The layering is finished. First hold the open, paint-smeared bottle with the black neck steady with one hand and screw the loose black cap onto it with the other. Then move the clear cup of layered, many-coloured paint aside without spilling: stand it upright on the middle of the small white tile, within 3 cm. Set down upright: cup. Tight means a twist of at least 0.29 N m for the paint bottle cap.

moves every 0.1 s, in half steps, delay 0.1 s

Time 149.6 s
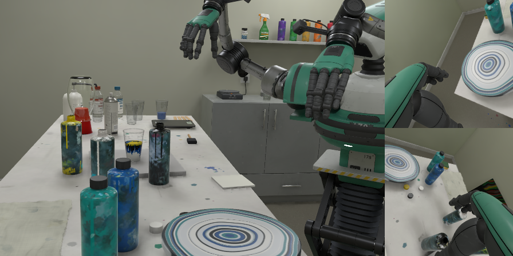C511 R508504552500600499448499415096t515488623i521606624m504606625r487607622l472604602e536508636 L567526461500600500552500586096t515512623i521394624m504394625r487393622l472396602e659510468

hold
R498506501
R497518502500496500500
R493538504500492500500t500501500i500499500m500499500r500499500e484544501
R487560506500488500500e496548515
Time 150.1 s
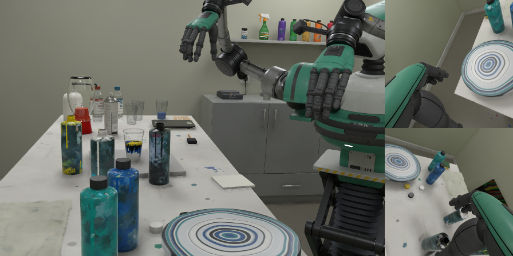C511 R507508552500600499450499413096t515488623i521605624m504606625r487606622l472604602e534514637 L567527461500600500552500586096t515512623i521394624m504394625r487393622l472396602e659511468

R477578506500484500500t500504501i500498501m500498500r500499500l500499501e517530529
R470586508500480500500t500502501i500498501m500497500r500497500l500498501e532510536
R462590508502478499500t500501501i500499501m500498500r500498500e527508530
R451588506502478499500i500499500m500498500r500498500l500499501
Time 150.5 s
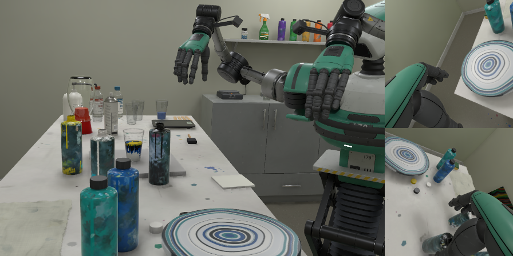C511 R501526554500600499463500407096t515491624i521603625m504603625r488603622l472602603e538518643 L567526461500600500552500586096t515512623i521394624m504394625r487393622l472396602e659511468

R440582504500478500500i500499500 L500500500
R432574503500478500500t500501500i500502499l500502499
R428562500500478500500t500503501i500503499r500499500l500499500
R430550499501480502500t500501500i500504499
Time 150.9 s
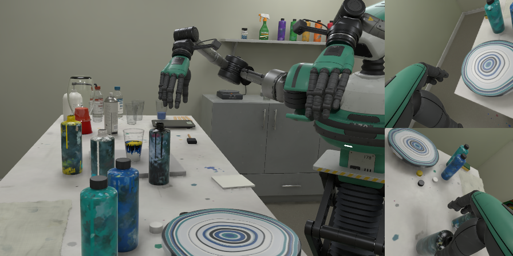C511 R486542554501600500479500402094t515492624i521599626m504602625r488603622l472603603e536521641 L567526461500600500552500586096t515512623i521394624m504394625r487393622l472396602e659511468

R442534500501486502500i500502499m500499500
R461518500501490502500i500502499
R480506499
hold
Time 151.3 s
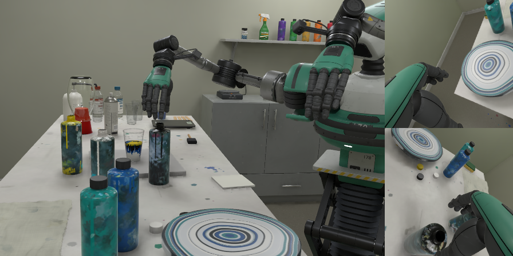C511 R477548554500600500487500401094t515492624i521601625m504602625r488602622l472601604e531524636 L567527461500600500552500586096t515512623i521394624m504394625r487393622l472396602e659511468

hold
hold
R500502500t500501500i500499500m500499500r500499500l500500501
R498514501
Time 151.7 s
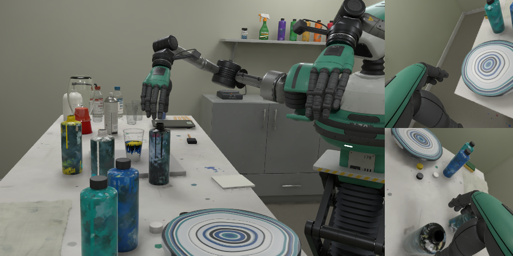C511 R477548554500600500487500401094t515492624i521601625m504601625r488602622l472601604e531524636 L567526461500600500552500586096t515512623i521394624m504394625r487393622l472396602e659511468

R499528503t500504500i500497500m500497500r500498500
R501546504t500505501m500499500r500497500l500497502
R499562503499500498500t500511502i500495501m500497500r500494500l500495503
R499568503t500503500i500496500m500495500r500496500l500499500
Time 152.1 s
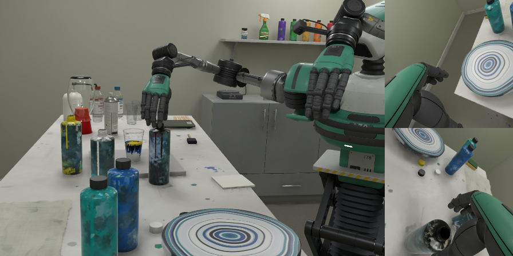C511 R476557554500600500487500401085t515499625i521597626m504599625r488598622l472599605e533523638 L567526461500600500552500586096t515512623i521394624m504394625r487393622l472396602e659511468

R500566500t500504500i500497500m500498500r500495500l501497501
R502552499t500496499i500500499m500498500r500498500l501500500
R503536501t500502499i500496500m500495500r500495500l500495502
R501518502i500495500r500495500l500493503
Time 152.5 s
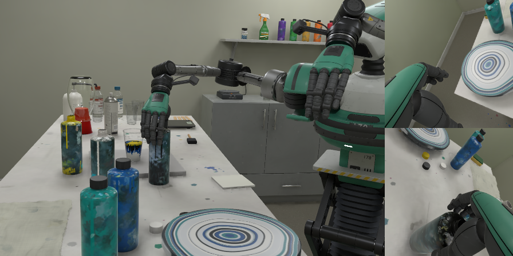C511 R476569554500600500487500401079t515500625i521594625m504595625r488593622l472596606e534523639 L567527461500600500552500586096t515512623i521394624m504394625r487393622l472396602e659511468

Rt500504500i500494500m500495500r500495500
Ri501500500m500499500r500497500
Rt500509500i500497500m500498500r500496500l500496501
Rt500517500i500493500m500496500r500496500
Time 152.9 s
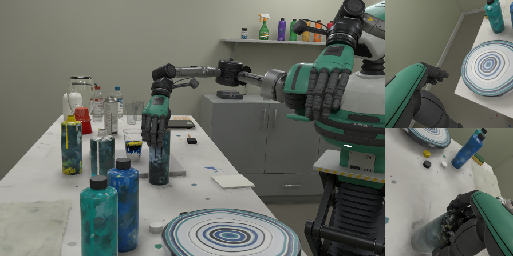C511 R476570555500600500487500401071t515504624i521589625m504591625r488588622l472589609e534523639 L567526461500600500552500586096t515512623i521394624m504394625r487393622l472396602e659511468

Rt501524498i499488500m500493499
Rt501520498m500495500
Rt501521496i500486499m500491499r500497500l500497500
Ri500485499m500490500r500494500l500494500
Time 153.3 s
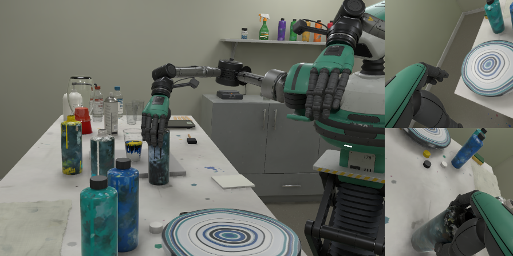C511 R476569555500600500486500401058t516514624i521586625m504588625r488584622l472586610e534523639 L567526461500600500552500586096t515512623i521394624m504394625r487393622l472396602e659511468

Ri500484499m500490499
Rt500521497i500486499
Rt500523497
R500498500
R500492500
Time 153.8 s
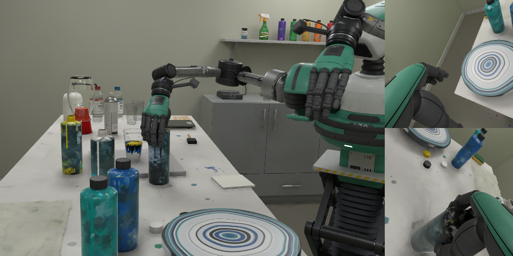C511 R476569555500600500487500401057t516512624i521583626m504586625r488581622l472581610e534523639 L567526461500600500552500586096t515512623i521394624m504394625r487393622l472396602e659511468

R499482498
R502462496500498500500
R510448493
R529448483499496503500
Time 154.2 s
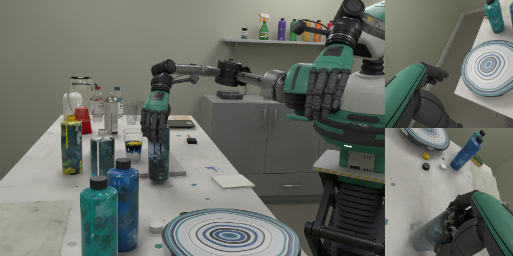C511 R477563554501600500487500401057t516512625i521583626m504586625r488581622l472581610e533523639 L567527461500600500552500586096t515512623i521394624m504394625r487393622l472396602e659511468

R551460468
R567478457500496500500
R576492451499496498500
R578496448500496500500
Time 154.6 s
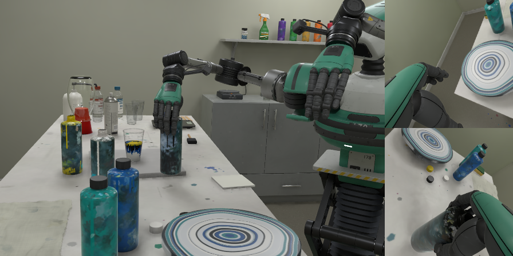C511 R490558545500600500491500400057t516512625i521583626m504586625r488581622l472581610e534522639 L567527461500600500552500586096t515512623i521394624m504394625r487393622l472396602e659511468

R578496448500496500500
R579496449500494500500
R579498449
R579498449499496498500
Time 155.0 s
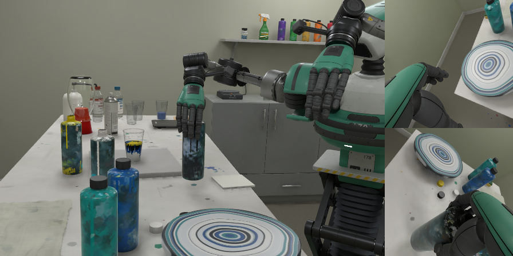C511 R507558534500600501494501400057t516512625i521583626m504586625r488581622l472581610e531523637 L567527461500600500552500586096t515512623i521394624m504394625r487393622l472396602e659511468

R578496448499496498500
R578496448500496500500
R576498449498496501500
R574502453497494499500
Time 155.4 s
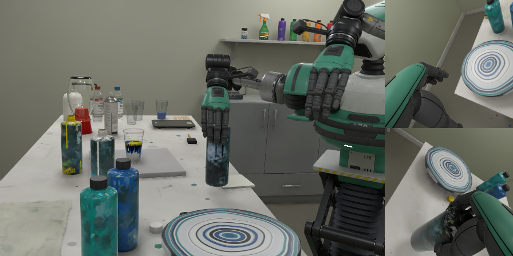C511 R524559523500600500497500400057t516512625i521583626m504586625r488581622l472581610e525528629 L567527461500600500552500586096t515512623i521394624m504394625r487393622l472396602e659511468

R567508457
R549524469500496500500
R530538480500496500500
R513538491
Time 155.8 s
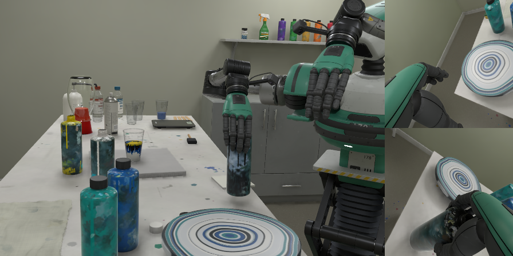C511 R535564515500600500500500400057t516512625i521583626m504586625r488581622l472581610e521533621 L567527461500600500552500586096t515512623i521394624m504394625r487393622l472396602e659511468

R504530499
R501520502
R501514502
R501506502
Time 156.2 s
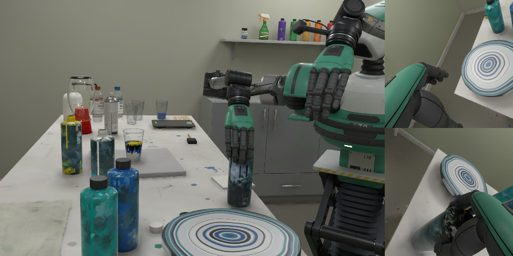C511 R535570515500600500500500400057t516512625i521583626m504586625r488581622l472581610e522533622 L567526461500600500552500586096t515512623i521394624m504394625r487393622l472396602e659511468

R501502502t500518497i499491499m501494499
Rt500506500i500497500m500498500r500499500
Rt500499500i500501500m500501500r500501500
Rt500499500i500501500m500502500r500502500l500502500
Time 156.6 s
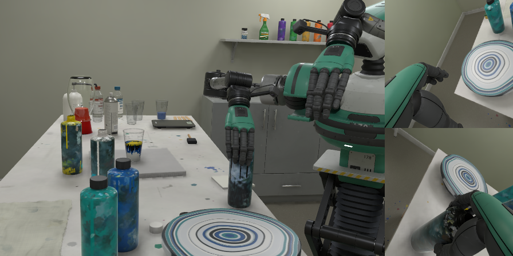C511 R535570515500600500500500400060t516510625i521584625m504586625r488581622l472581610e522533622 L567526461500600500552500586096t515512623i521394624m504394625r487393622l472396602e659511468

Rt500499500i500502500m500503500r500503500l500503500
Rt500499500i500503500m500503500r500503500l500503500
Rt500494500i500506500m500505500r500507500l500507499
Rt500488500i500511500m500510500r500513500l500512497
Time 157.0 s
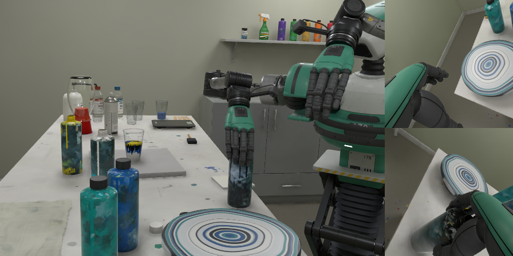C511 R535570515500600500500500400068t516506625i521588625m504590625r488585622l472586609e522533622 L567527461500600500552500586096t515512623i521394624m504394625r487393622l472396602e659511468

Rt499485499i500511500m500511500r500514500l500513496
Rt499490499m500506500
R500500500t500498500m500501500
hold
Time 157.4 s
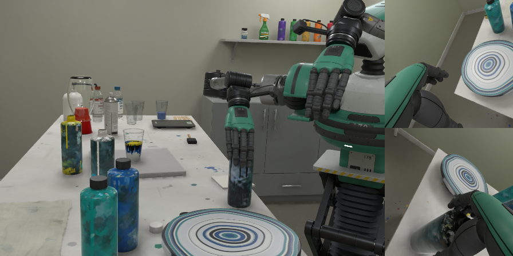C511 R535570515500600500500500400090t515494624i521599625m504599625r488599622l472598605e522533622 L567526461500600500552500586096t515512623i521394624m504394625r487393622l472396602e659511468

hold
Rt500501500
Rt500501500
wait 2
R500486500 L501504504502500503500
R500472500 L498510511506500508500
R500448500 L495520521508498516500
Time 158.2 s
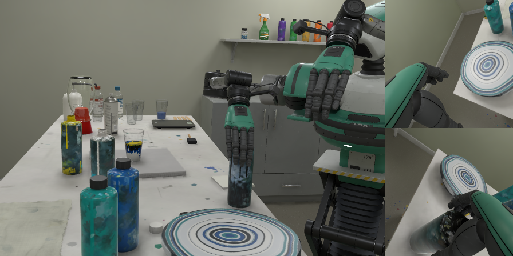C511 R535567515500600500500500400088t515495624i521599625m504599625r488599622l472598605e521533622 L567528462497600502552500586096t515512623i521394624m504394625r487393622l472396602e660512467

R499426498 L493530529511498524500r500501500
R496410498e487502466 L493536536515498529500
R491408494t500502500i500497500m500497500r500498500l500499501e484502458 L492540539518496531500t500499500
R479426483501508502500t500507501i500496501m500498500 L492542542518496531500i500501500m500501500
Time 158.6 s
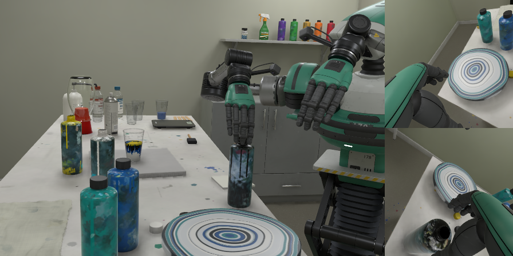C511 R534549515500600500500500400087t515496624i521598626m504598625r488599622l472598606e519534615 L564535470477597511550502587096t515512623i521394624m504394625r488394622l472396602e665520464

R467452472501516502500t500502500i500499500 L490544543518498531500t500499500l500501500
R453482462500522500500t500502500i500499500m500499500r500496500l500498501 L487544542517498532500
R445508458500524500500t500513501i499494501m500496500r500494500l500496502 L488544539518498534500m500501500
R438528450500522500500t500501500i500500499m500498500r500499500l500501500 L489544541520496533500e525552495
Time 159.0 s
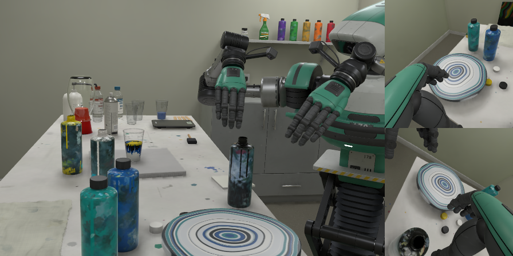C511 R525544507501600500486500401078t515502625i521594626m504595625r488594622l472596607e516537604 L560544479454586522547503588096t515511623i521395624m504395625r488394622l472397602e671532461

R433542446498522501500t500502499i500498499m500495500r500496500l501498501 L490544543518496531500r500501500l500500501
R431552448498524501500t500499499i500499499m500495500r500496500l501496502 L489546544518498531500
R434558448498524501500i500495500m500495500 L487544542517498532500i500501500
R443562454499524503500t500504500i500494500m500495500r500495500l500496501 L489546541517498532500
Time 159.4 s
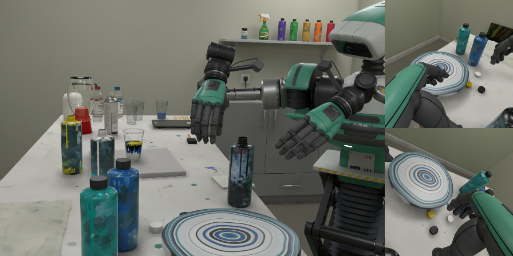C511 R511555496501600500469501405071t516505624i521591625m504590625r488590622l473591608e516541596 L557554488434569531545503589096t515511623i521396624m504395625r488395622l472397603e675545462

R450562461499524503500t499504500i500494500m500495500r500495500l500494501 L489546544520498533500i500501501m500501500
R460562469498524501500t499504500i500495500m500495500r500495500 L489546544520496533500
R469564475498524501500t500504500i500494500m500495500r500495500l500495500e502514489 L489544544517496532500t500499501r500501500e509576528
R476574482498518501500t500504500i500495500m500495500 L487544542517498532500e509578535
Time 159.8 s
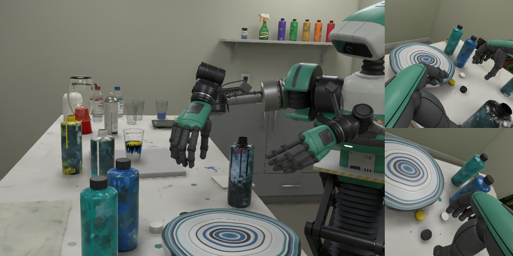C511 R502568488501600500453501412060t515509625i521584625m504584625r488584622l473585609e516545591 L554563498420547537542501591096t515511623i521396625m504396625r488395622l472397603e677561466

R481582486498512501500t500504500i500496500m500496500r500497500l500497500 L487544542517498532500e507584543
R489588491500506500500t500504500m500499500 L488544539516496530500e506584549
R494580494t501513499i500493500m500497500r500498500 L489536534513496527500e506574552
R498560497t500501500i500499500m500499500 L492526524511498519500e506552542
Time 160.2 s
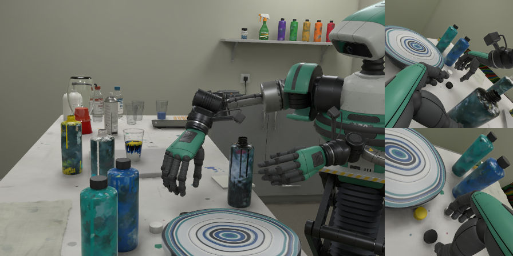C511 R498586486501600500448501415049t515516624i521579625m504580625r488581622l473582609e517550591 L550571506411524539541500591096t515510624i521397625m504396625r488396622l472397603e679578476

R500536500 L497516517506498513500e503532527
R501516502 L498508508e502514513
Rt500498500 L499502503501500502500e501504504
hold
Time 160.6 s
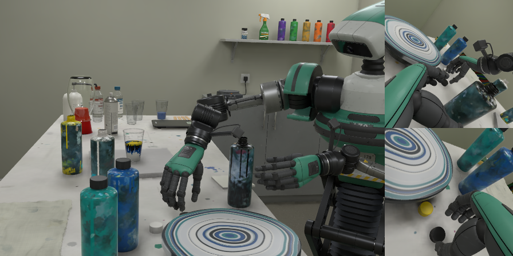C511 R498591486500600500448500415050t515514624i521579625m504579625r488580622l473582609e517551592 L550573509410517539540500592096t515510624i521397625m504396625r488396622l472397603e679583480

R500500500
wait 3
R500498500 L501498497
hold
hold
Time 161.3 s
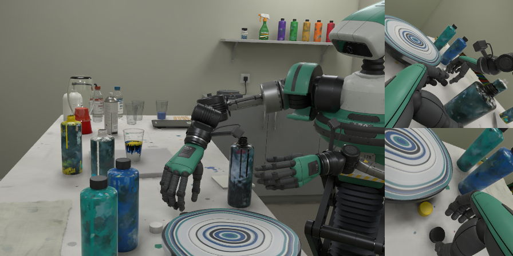C511 R498591486500600500448500415050t515514624i521579625m504579625r488580622l473582609e517551591 L550573508410517540540500592096t515510624i521397625m504396625r488396622l472397603e679582480

hold
R502508503t500503500i500499500m500499500r500498500l500498500
R503520508t500507500i500496500m500498500r500496500l500496500
R503530508t500501500i500499500m500499500
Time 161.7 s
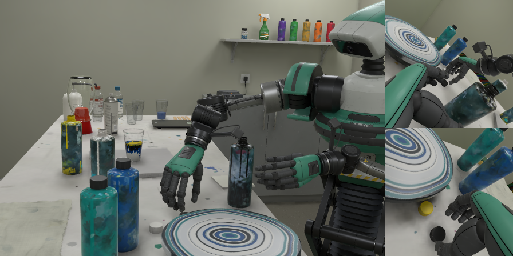C511 R498593487500600500448500415046t515517624i521578625m504578625r488578622l473580609e517551592 L550573508410517540540500592096t515510624i521397625m504396625r488396622l472397603e679582480

R503534505t500504500i500497500m500498500r500494500l500494500
R502532503t500501500m500498500r500498500l500499500
R501524502t500507500i500492500m500492500r500493500l500495500
R501514502t500511500i500488500m500488500l500490500
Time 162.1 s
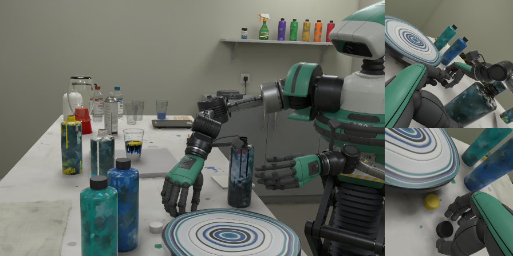C511 R499600488500600500448500415039t515520625i521574625m504575625r488573622l473576609e518553593 L550573508410517540540500592096t515510624i521397625m504396625r488396622l472397603e679582480

Rt500505500i500495500m500494500r500496500l500495500
Rt500506498i500497499r500495500l500495500
Rt501511497i500496499m500499499r500495500l500497500
Rt501514496i500494498m500497498
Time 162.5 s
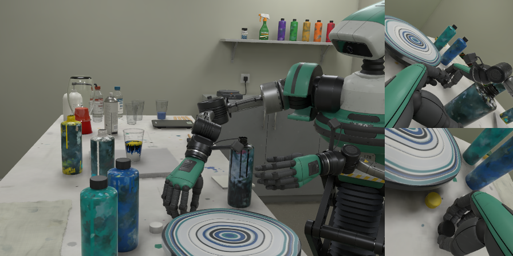C511 R499600488500600500448500415026t515528624i521568625m504569626r488566622l472567609e518553594 L550573508410517540540500592096t515510624i521397625m504396625r488396622l472397603e679582480

Rt501511497m500496498
R500496500i499492498m500494498 L498498501t500499500i500501500m500502500r500501500l500501501
R500490500500496500500 L490498507
R500478500500492500500 L477500513t500497500i500502500m500503500r500503500l500501500
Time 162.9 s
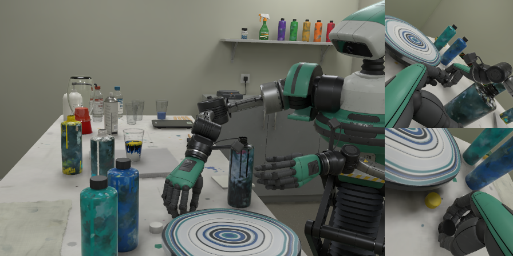C511 R499600488500600500449500414025t515528623i521567625m504569625r488564622l472566609e518553594 L549573508410517540540500592096t515509624i521398625m504397625r488397622l472398604e678583480

R504460502500484500500t501511498m500496499 L465502519t500495501i500502500m500501500r500503500l500502501
R506442506500476500500 L455502523t500487502i500506501m500503500r500505500l500503502
R513428513500470500500 L454502521t500497500i500504500m500504500e450504515
R520420515500466500500 L456502520t500489501i500505501r500505500l500502501e453500512
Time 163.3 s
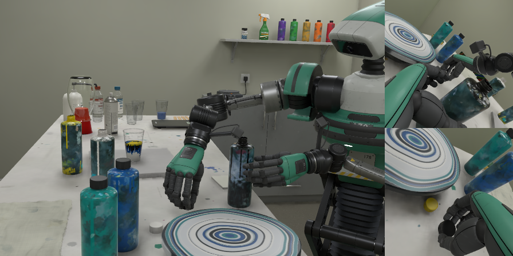C511 R500588489500600500463500407025t515528624i521567625m503569625r488564622l472566609e517549595 L540574513410517540540500592083t515499625i521403626m504401625r488402622l472402606e669584483

R525424519500464500500 L460504520t500503499i500500499r500502500l500501500e457500515
R530428523500464500500 L463504520t500498499i500505499m500506500r500505500l500504502
R535432527502464499500 L468502517t500495499i500510499m500512500r500510500l500509503
R539432529502464499500 L475502512t500490500i500512500m500512500r500512500l500512502
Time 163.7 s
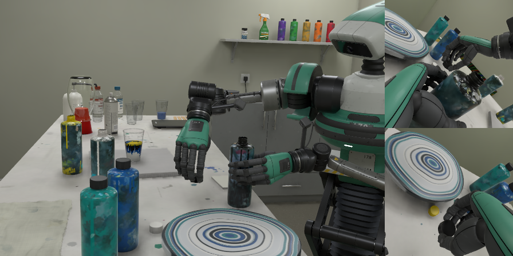C511 R507572494500600500490500401025t515528624i521567625m503569625r488564622l472566609e516545599 L531574517410517540540500592073t516497624i521410625m504408625r488408622l472408608e660585487

R545432535500466500500t500512497m501496499 L487500506t499488500i500514500m500512500r500512500l500511501
R550430539500466500500 L497500502t499489500i500513500m500512500r500512500l500511500
R555430542502466499500 Lt500490500i500512500m500512500r500512500l500499500
R558432543502466499500 Lt500504500i500511500m500512500r500512500l500497500
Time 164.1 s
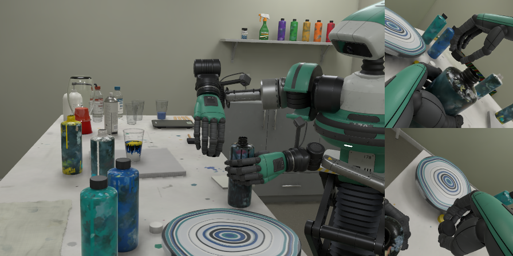C511 R517557502499600500516500401025t515528624i521567625m504569625r488564622l472566609e516541602 L530575518410517540540500592048t515487625i521426625m504424625r488423622l472418609e658585488

R559444545502466499500e501480516 Lt500493500i500502500m500501500r500501500l500501500
R558456543502466499500e501482516 Lt502473495i500509498m500501499r500503499l500501500
R550470539502468499500 Lt504453487i500515495m500504497r500505499l500502500
R541484533502472499500 Lt503456486i499521494m500509497r500507498l500502500
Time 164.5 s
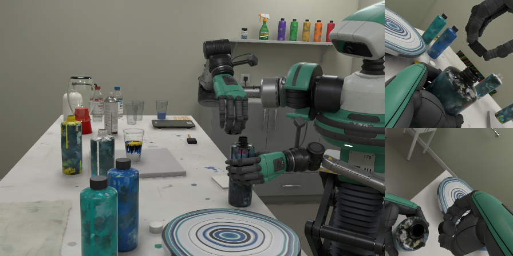C511 R530547511499600500540500408025t515528624i521567625m504569625r488564622l472566609e517537606 L530575518410517540540500592041t517482623i521427625m504426625r487423622l472417609e658585488

R529492522501480497500 Lt501462488i499522494m500510497r500508498l500504500
R518498512501488497500 Lt501465489r501509498
R508500504502496499500 Lr501508498l501505500
Lt500464489
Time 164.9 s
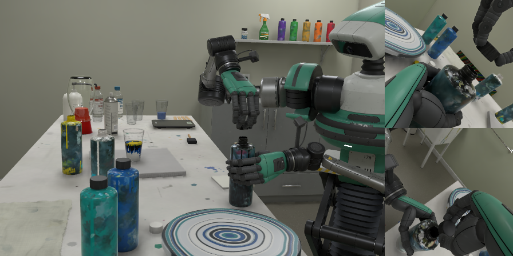C511 R534546514500600500549500413025t515528624i521567625m504569625r488564622l472566609e517537607 L530574518410517539540500592039t518481623i520427624m504427625r488424622l472419609e658585488

hold
hold
hold
R501508502513500494500 Lt498464489l501505501
R501518502525500488500
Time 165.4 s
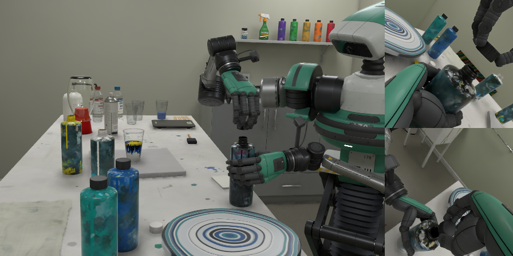C511 R534546514500600501549501413025t515528624i521567625m504569625r488564622l472566609e517537606 L530575518410517539540500592039t518481623i520427624m504427625r488424621l472419609e658585488

R499524496530500487500
R497524492528500488500 Lt498464489l501503500
R498518494517500493500
R500512500
